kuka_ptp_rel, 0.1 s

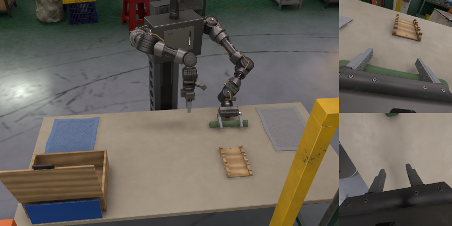R joints 114 14 -119 88 -68 13 91, 606 -159 117, 17 -6 -98, 94 -30 17, 51. L joints 61 20 -82 80 3 -43 -107, 755 48 30, 89 -29 -36, -31 -95 0, 109. Torso joints 641. Base. Camera 1887 -866 1259, -71 32 -63, 41 91 1

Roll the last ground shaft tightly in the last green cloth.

R: PTP_REL {A1 -0.02, A2 -0.01, A3 -0.01, A4 -0.05, A5 0.01, A6 0.01, A7 -0.03}
L: PTP_REL {A1 0.20, A2 -0.65, A3 0.34, A4 -1.40, A5 -0.86, A6 0.66, A7 0.34}
